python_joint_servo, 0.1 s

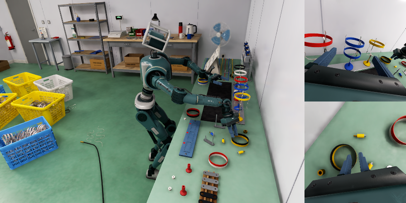R joints 89 64 -104 75 63 -66 76, 553 -549 70, 28 -41 -87, -82 -57 1, 22. L joints 76 33 -91 102 -13 -28 93, 595 -21 212, 76 -64 -10, -65 -76 1, 110. Torso joints 360. Base. Camera 159 -1604 887, -10 88 -47, 100 8 -6
right.servo_j([1.549, 1.109, -1.811, 1.307, 1.101, -1.151, 1.332])
right.gripper.move(0.022)
left.servo_j([1.329, 0.584, -1.586, 1.773, -0.219, -0.497, 1.619])
left.gripper.move(0.110)
torso.move(0.360)
base.move(0.000, 0.000, 0.000)

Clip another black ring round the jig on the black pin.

right.servo_j([1.505, 1.078, -1.840, 1.241, 1.108, -1.076, 1.338])
left.servo_j([1.324, 0.584, -1.584, 1.771, -0.224, -0.496, 1.620])
torso.move(0.361)
